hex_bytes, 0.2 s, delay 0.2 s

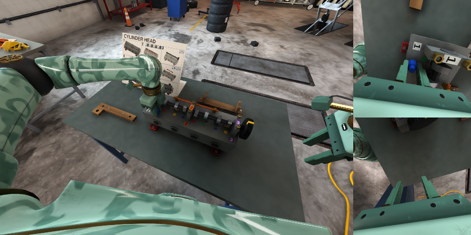R 370 315 119, 0 100 1, 48 0 88, 50. L -90 414 343, 0 100 0, 40 0 92, 22. Base. Camera 531, 0 80 60, 100 0 0

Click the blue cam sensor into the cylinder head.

8008008008008008008BE8027FF7B4800800800FFF800800800
